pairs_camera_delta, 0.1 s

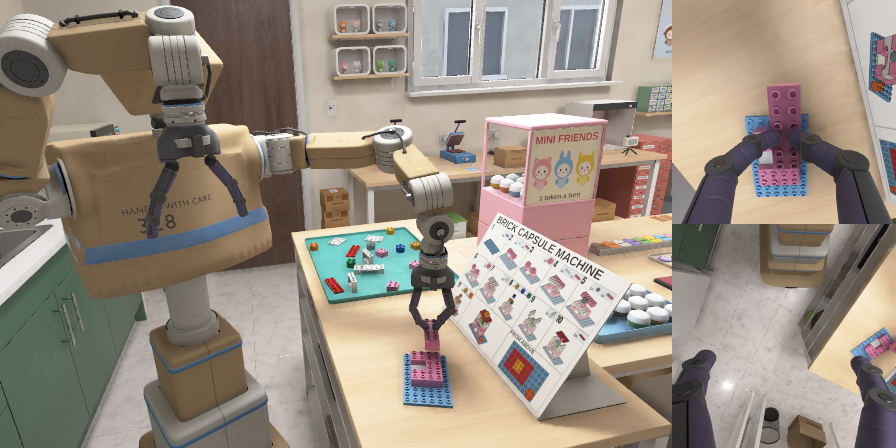R -216 -9 696, 4 94 33, 79 -23 57, 126, tips 0 -74 146, 0 74 147. L 213 225 985, 4 94 33, 99 1 -15, 6, tips 0 12 146, 0 -11 147. Base. Camera 629, -4 -94 -33

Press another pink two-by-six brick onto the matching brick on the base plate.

R: position x=+0 y=+0 z=+0 | L: position x=-5 y=+15 z=-41 rotation rx=-0.2 ry=+0.1 rz=-0.2 grip=-6 thumb thumb_x=+0 thumb_y=-7 thumb_z=-3 index index_x=+0 index_y=+11 index_z=-5 | base forward=+0 left=+0 turn_left=+0.0
